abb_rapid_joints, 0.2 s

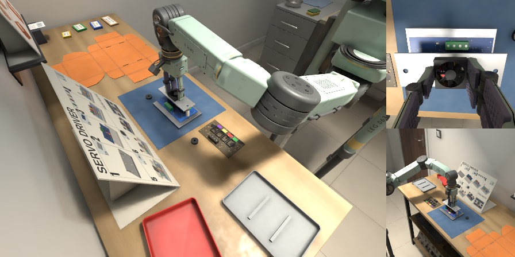R joints -4 108 85 94 72 94 -96, 593 -370 96, 0 0 -100, 8 -100 0, 43. Torso joints 618. Base. Camera 870 101 564, -38 -50 -78, -80 60 1
MoveAbsJ [-4.1,107.5,84.6,94.2,71.9,94.0,-95.9], vmax, fine, tool0;
g_MoveTo 43.3;
Set_torso [618.4];
Set_base [0.0,0.0,0.0];

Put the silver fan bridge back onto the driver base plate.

MoveAbsJ [-4.1,107.3,84.8,94.4,72.2,93.7,-96.0], vmax, fine, tool0;
g_MoveTo 35.7;
